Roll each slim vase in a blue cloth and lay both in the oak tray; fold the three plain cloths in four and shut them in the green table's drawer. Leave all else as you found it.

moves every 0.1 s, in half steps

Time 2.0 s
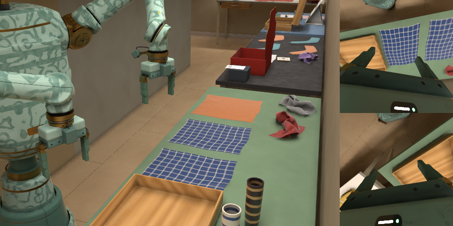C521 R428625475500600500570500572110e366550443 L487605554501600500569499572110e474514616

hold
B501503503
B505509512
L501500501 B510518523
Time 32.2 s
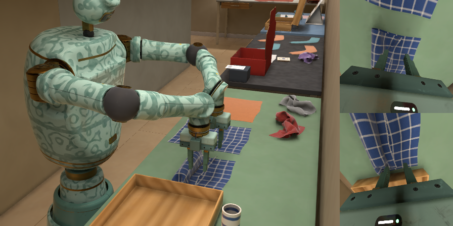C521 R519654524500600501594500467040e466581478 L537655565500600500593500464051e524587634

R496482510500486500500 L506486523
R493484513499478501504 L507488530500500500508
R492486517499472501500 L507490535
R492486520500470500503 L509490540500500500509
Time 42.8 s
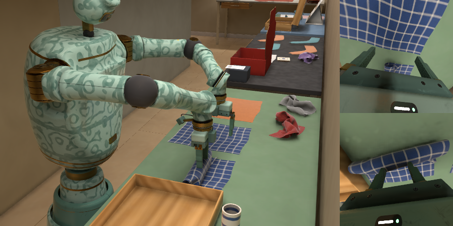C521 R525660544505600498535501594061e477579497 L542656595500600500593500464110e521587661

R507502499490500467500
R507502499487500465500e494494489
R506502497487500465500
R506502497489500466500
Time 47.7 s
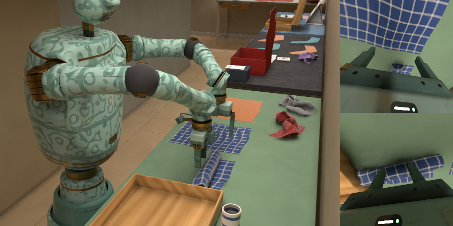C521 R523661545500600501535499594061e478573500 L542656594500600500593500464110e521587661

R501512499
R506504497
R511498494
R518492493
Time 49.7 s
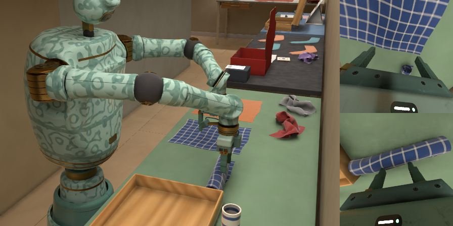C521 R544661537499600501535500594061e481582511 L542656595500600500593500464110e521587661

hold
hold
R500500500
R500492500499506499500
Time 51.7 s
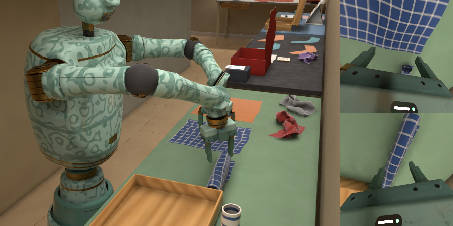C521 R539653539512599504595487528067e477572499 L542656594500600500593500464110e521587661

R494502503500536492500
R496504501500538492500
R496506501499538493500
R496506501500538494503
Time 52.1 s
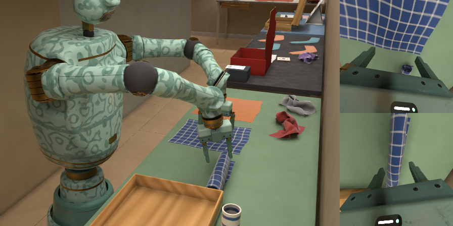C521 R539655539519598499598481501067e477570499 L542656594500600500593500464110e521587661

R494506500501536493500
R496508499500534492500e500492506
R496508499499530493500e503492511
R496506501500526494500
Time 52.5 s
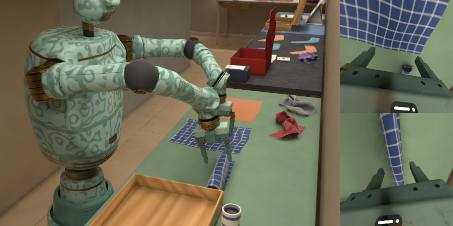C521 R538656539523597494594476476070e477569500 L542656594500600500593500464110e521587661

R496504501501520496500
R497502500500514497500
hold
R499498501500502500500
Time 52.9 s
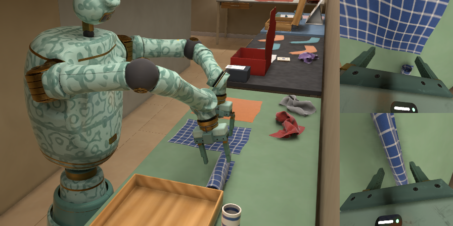C521 R537657539524597491590474466070e478569501 L542656594500600500593500464110e521587661

hold
hold
R501510499
R504520499500498500500
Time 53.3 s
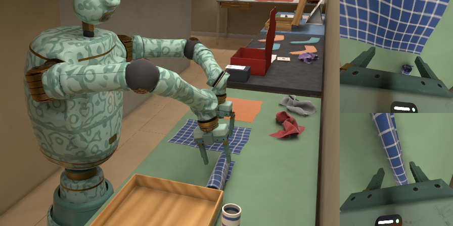C521 R538658539524597491590474466070e478570501 L542656595500600500593500464110e521587661

R506528497500496500500
R506532497500496500500
R506534497500496500500
R506530497
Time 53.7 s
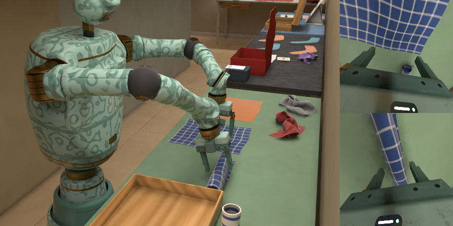C521 R539665539524597492591475469070e479575502 L542656594500600500593500464110e521587661

R504526499499496499500
R504520499
R501512499
hold
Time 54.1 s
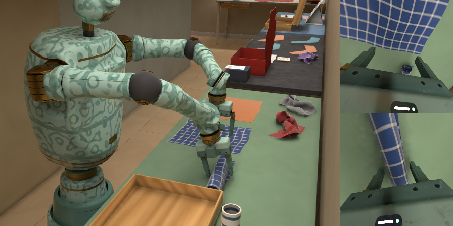C521 R540669538525597492592474470070e479579503 L542656594500600500593500464110e521587661

hold
R500498500500500500460
R500498500500500500460
R500498500500500500460
R499498501500500500490
R497498500500500500490
R499498499500500500490
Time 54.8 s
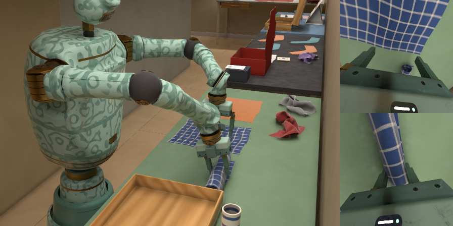C521 R540669538524597492592474470044e479579503 L542656594500600500593500464110e521587661

hold
hold
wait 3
R499478501501500501500
R499458501
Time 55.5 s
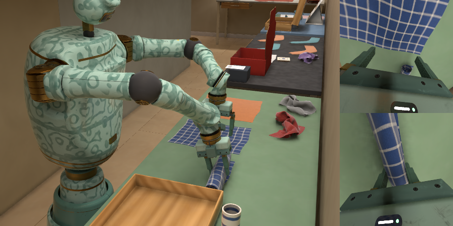C521 R540668538524597492592475470044e479578503 L542656594500600500593500464110e521587661

R500440500501502504500
R497436500501502507500
R499432501503502508500
R496438499503502508500
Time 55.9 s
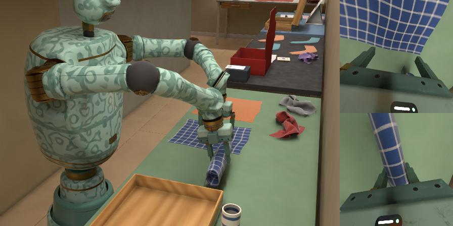C521 R540655538520598494593479469044e478570501 L542656594500600500593500464110e521587661

R493444487503502508500
R486454472503502508500
R473458442503502508500
R463464418504502510500
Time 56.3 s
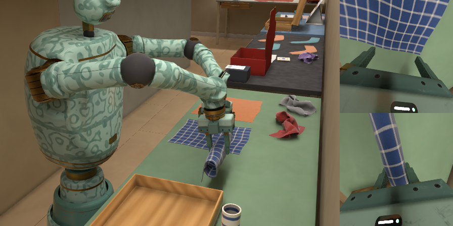C521 R537645532514599495593486467044e474564496 L542656595500600500593500464110e521587661

R457472404503502511500
R457484404503502511500
R460492407503502508500
R460498407501500507500
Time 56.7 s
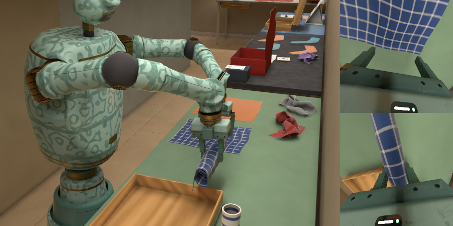C521 R528641512507600498594493466044e465561481 L542656595500600500593500464110e521587661

R459500405501500507500
R459500405501502507500
R463500407501502507500
R464502411e456514456
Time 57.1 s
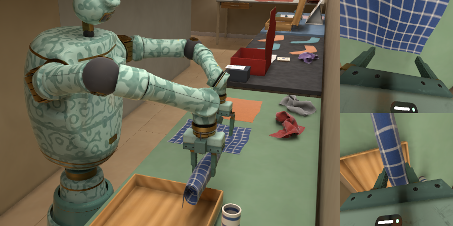C521 R520641491502600500594499465044e455561470 L542656594500600500593500464110e521587661

R467502419500500503500
R467504428
R474510438e470518473
R479522448e476528476
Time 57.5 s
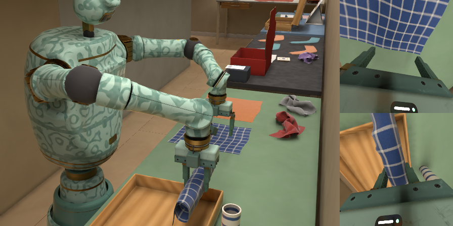C521 R514643476500600500594500465044e447564462 L542656594500600500593500464110e521587661

R481536453e480532480
R482546459e489530486
R484544468
R489536475500500500500
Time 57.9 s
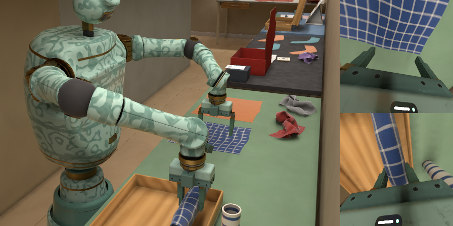C521 R511652466500600500594500465044e443571459 L542656594500600500593500464110e521587661

R494518486
hold
R499498501
hold
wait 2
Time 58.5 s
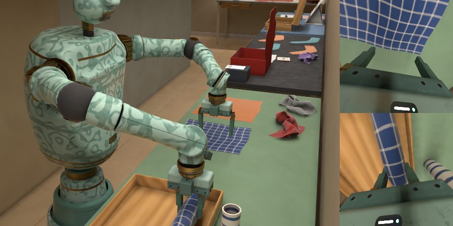C521 R510655465500600500594500465044e443572459 L542656594500600500593500464110e521587661

R494504503
R489512506
R484518507
R484520507
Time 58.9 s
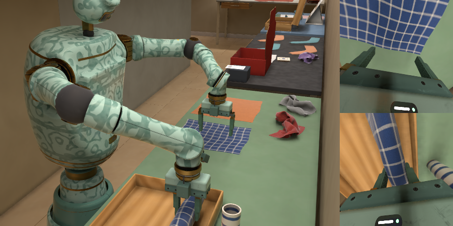C521 R508658466500600500594500465044e442573458 L542656594500600500593500464110e521587661

R482518507
R480516509
R479516510
R477516509
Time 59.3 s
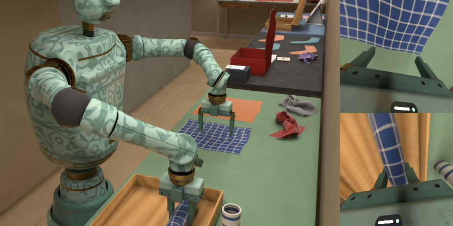C521 R504662467500600500594500465044e440575457 L542656594500600500593500464110e521587661

R479514507e484516490
R480512509e484520490
R482512507
R483510509
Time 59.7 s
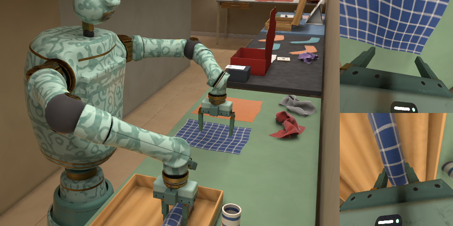C521 R500665469500600500594500465044e437578455 L542656594500600500593500464110e521587661

R482510507
R484508507
R487506504
R490504504
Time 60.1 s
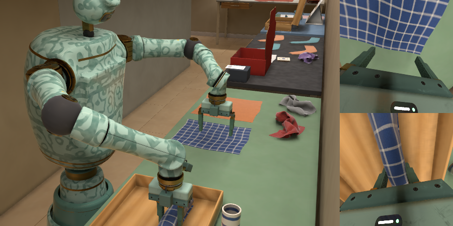C521 R497667470500600500594500465044e435579454 L542656594500600500593500464110e521587661

hold
hold
R497498500
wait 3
R500500500
R500502500500500500510
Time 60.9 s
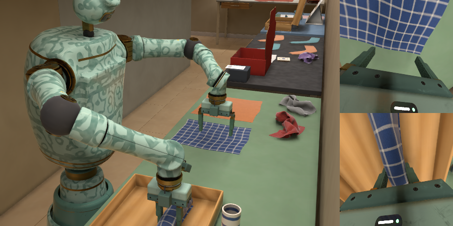C521 R497668470500600500594500465044e434579454 L542656594500600500593500464110e521587661

R499500501500500500505
R499500501
hold
hold
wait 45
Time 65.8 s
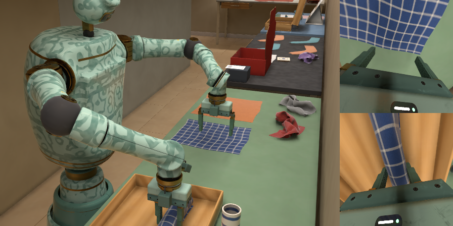C521 R497668470500600500594500465049e435579454 L542656594500600500593500464110e521587661

R500500500500500500509
hold
hold
hold
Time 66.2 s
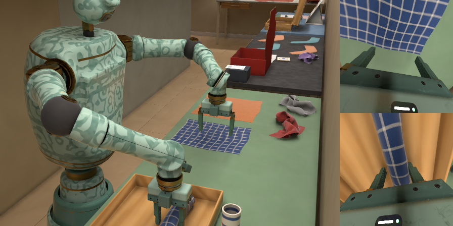C521 R497668470500600500594500465058e435579454 L542656594500600500593500464110e521587661

R497498500500500500510
hold
hold
hold
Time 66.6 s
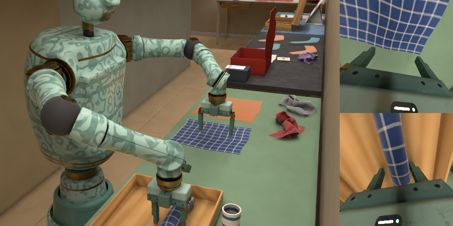C521 R496668470500600500594500465068e434579454 L542656594500600500593500464110e521587661

R500478500
R500454500499498499500
R500440500496496499503
R500440500496494499500
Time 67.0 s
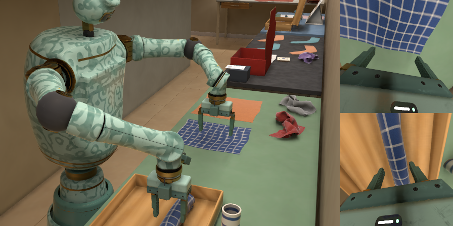C521 R496662470501600499594499466068e432575453 L542656594500600500593500464110e521587661

R501448499497494500500
R501460499496492499500
R503468497494488497500
R504472493490486496504
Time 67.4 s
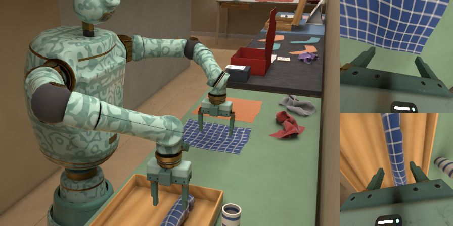C521 R497651469502600496596496472071e430570453 L542656594500600500593500464110e521587661

R507474490487482496500
R508476489486478494500
R508478486484474493500
R511478483484470493503
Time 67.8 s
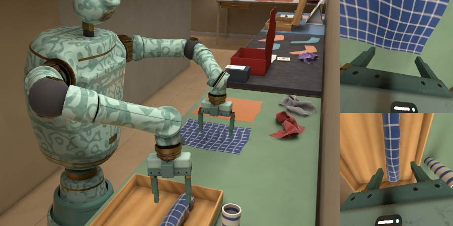C521 R499646467508599486599490489075e429567453 L542656594500600500593500464110e521587661

R514480483482470493500e489504497
R516482482480468492500e489512494
R514484480480468492500e487500496
R516486482482468490504e489494497
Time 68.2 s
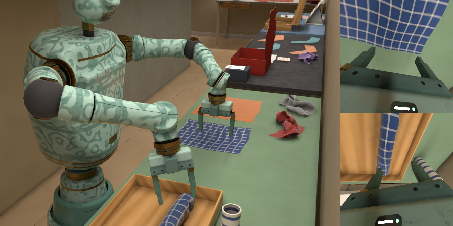C521 R502642462519595476598485514078e427567452 L542656594500600500593500464110e521587661

R516488484482468490500
R516490484482470493500
R516492484482472493500
R516496484483472492500
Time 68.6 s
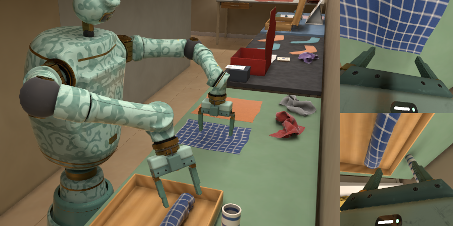C521 R505640459529591470592483535082e425567452 L542656594500600500593500464110e521587661

R517498483483470492500
R520498483483470492503
R523496483483470492500
R523496483482470490500e486520494
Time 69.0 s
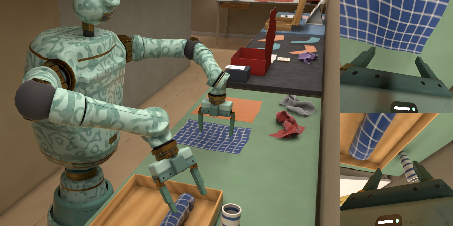C521 R510640455543583466579483559085e423568451 L542656594500600500593500464110e521587661

R523496483482470490500e484524493
R524496482480468492500
R524496482480468492500
R524496484483470492503
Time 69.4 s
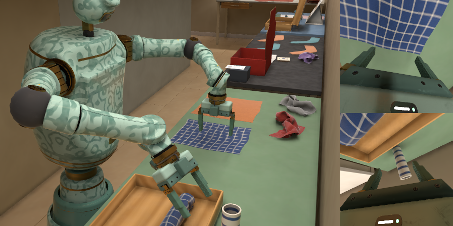C521 R516639451556575466562489578085e420572450 L542656594500600500593500464110e521587661

R523498486483472492500
R520498486484474493500e487520496
R518496487487478493500e487520496
R516496490487480493500
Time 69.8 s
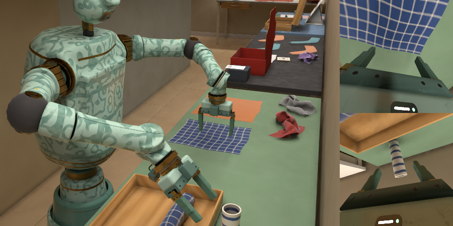C521 R520639448566569470545495589088e418575449 L542656594500600500593500464110e521587661

R514498491489482494500
R510498493493486496500
R504498496497492497500
R500498500499498499500
